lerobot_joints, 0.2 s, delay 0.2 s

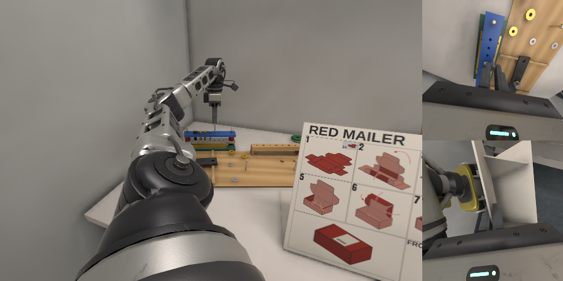R joints 130 50 -117 126 -31 74 -25, 242 -111 174, -46 35 -81, 87 0 -49, 3. L joints 64 91 -40 54 -104 110 -55, 264 704 154, 0 -1 -100, -28 -96 1, 10. Torso joints 325. Base. Head 74 29. Camera 66 87 405, 25 84 -48, 96 -28 0
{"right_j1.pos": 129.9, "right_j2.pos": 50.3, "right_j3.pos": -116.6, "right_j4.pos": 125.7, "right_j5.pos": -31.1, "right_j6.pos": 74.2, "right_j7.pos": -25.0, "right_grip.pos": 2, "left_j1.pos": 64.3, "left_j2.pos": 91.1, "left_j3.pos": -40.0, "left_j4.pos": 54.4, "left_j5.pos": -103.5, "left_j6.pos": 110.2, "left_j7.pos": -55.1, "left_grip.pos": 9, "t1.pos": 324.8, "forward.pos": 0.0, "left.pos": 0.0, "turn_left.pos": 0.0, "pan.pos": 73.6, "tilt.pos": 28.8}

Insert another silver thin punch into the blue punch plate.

{"right_j1.pos": 129.8, "right_j2.pos": 50.2, "right_j3.pos": -116.5, "right_j4.pos": 125.4, "right_j5.pos": -30.7, "right_j6.pos": 74.6, "right_j7.pos": -25.1, "right_grip.pos": 0, "left_j1.pos": 67.0, "left_j2.pos": 86.6, "left_j3.pos": -36.9, "left_j4.pos": 48.3, "left_j5.pos": -112.2, "left_j6.pos": 111.0, "left_j7.pos": -59.5, "left_grip.pos": 0, "t1.pos": 324.9, "forward.pos": 0.0, "left.pos": 0.0, "turn_left.pos": 0.0, "pan.pos": 73.5, "tilt.pos": 28.8}
